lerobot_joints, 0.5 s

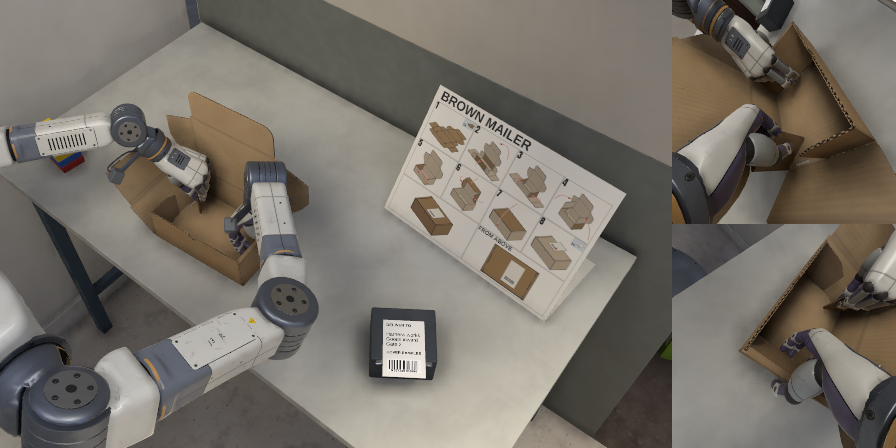R joints 66 11 -80 62 78 -74 -49, 575 -15 33, 5 -37 -93, -12 92 -37, 50, tips 15 24 124, 24 90 126, 6 88 125, -9 40 63, -21 39 57. L joints 48 43 -59 85 81 -53 -52, 595 183 46, 21 4 -98, -27 96 -1, 0, tips 18 -45 123, 16 -57 126, 7 -46 60, -10 -43 56, -22 -42 50. Torso joints 727. Base. Camera -1 -675 1219, 48 38 -79, 63 -78 0
{"right_j1.pos": 66.0, "right_j2.pos": 10.7, "right_j3.pos": -79.6, "right_j4.pos": 61.8, "right_j5.pos": 78.3, "right_j6.pos": -73.7, "right_j7.pos": -49.4, "right_grip.pos": 52, "right_thumb_x.pos": 15.1, "right_thumb_y.pos": 23.8, "right_thumb_z.pos": 123.6, "right_index_x.pos": 23.8, "right_index_y.pos": 89.8, "right_index_z.pos": 125.7, "right_middle_x.pos": 6.3, "right_middle_y.pos": 88.0, "right_middle_z.pos": 125.1, "right_ring_x.pos": -9.4, "right_ring_y.pos": 40.5, "right_ring_z.pos": 63.3, "right_little_x.pos": -21.4, "right_little_y.pos": 39.2, "right_little_z.pos": 57.4, "left_j1.pos": 47.9, "left_j2.pos": 42.9, "left_j3.pos": -58.5, "left_j4.pos": 84.7, "left_j5.pos": 80.6, "left_j6.pos": -52.5, "left_j7.pos": -51.6, "left_grip.pos": 0, "left_thumb_x.pos": 17.9, "left_thumb_y.pos": -45.3, "left_thumb_z.pos": 123.3, "left_index_x.pos": 15.9, "left_index_y.pos": -56.5, "left_index_z.pos": 125.6, "left_middle_x.pos": 6.7, "left_middle_y.pos": -45.9, "left_middle_z.pos": 59.9, "left_ring_x.pos": -9.9, "left_ring_y.pos": -43.1, "left_ring_z.pos": 56.0, "left_little_x.pos": -21.8, "left_little_y.pos": -42.0, "left_little_z.pos": 50.3, "t1.pos": 726.6, "forward.pos": 0.0, "left.pos": 0.0, "turn_left.pos": 0.0}

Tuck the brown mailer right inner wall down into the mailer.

{"right_j1.pos": 66.1, "right_j2.pos": 9.9, "right_j3.pos": -79.6, "right_j4.pos": 60.0, "right_j5.pos": 78.4, "right_j6.pos": -73.7, "right_j7.pos": -50.2, "right_grip.pos": 43, "right_thumb_x.pos": 15.1, "right_thumb_y.pos": 27.6, "right_thumb_z.pos": 123.5, "right_index_x.pos": 23.8, "right_index_y.pos": 85.3, "right_index_z.pos": 125.3, "right_middle_x.pos": 6.3, "right_middle_y.pos": 82.1, "right_middle_z.pos": 125.2, "right_ring_x.pos": -10.4, "right_ring_y.pos": 40.5, "right_ring_z.pos": 62.3, "right_little_x.pos": -20.6, "right_little_y.pos": 40.0, "right_little_z.pos": 56.8, "left_j1.pos": 47.6, "left_j2.pos": 41.5, "left_j3.pos": -58.9, "left_j4.pos": 80.8, "left_j5.pos": 82.3, "left_j6.pos": -53.2, "left_j7.pos": -53.9, "left_grip.pos": 0, "left_thumb_x.pos": 19.3, "left_thumb_y.pos": -71.4, "left_thumb_z.pos": 110.1, "left_index_x.pos": 22.1, "left_index_y.pos": -26.6, "left_index_z.pos": 110.3, "left_middle_x.pos": 6.5, "left_middle_y.pos": -45.1, "left_middle_z.pos": 62.3, "left_ring_x.pos": -10.1, "left_ring_y.pos": -43.3, "left_ring_z.pos": 56.0, "left_little_x.pos": -21.7, "left_little_y.pos": -42.1, "left_little_z.pos": 50.5, "t1.pos": 725.7, "forward.pos": 0.0, "left.pos": 0.0, "turn_left.pos": 0.0}
